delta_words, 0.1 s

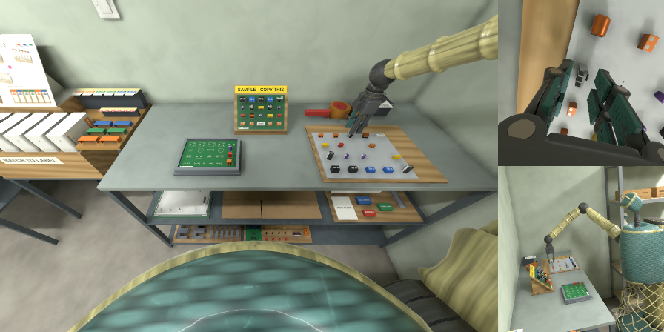R 478 483 646, 1 100 0, 0 0 -100, 32. Base. Camera 554, 0 76 65, 100 0 0

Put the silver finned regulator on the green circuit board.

R right 1 down 12 tipaway 0 close 3 B500500500
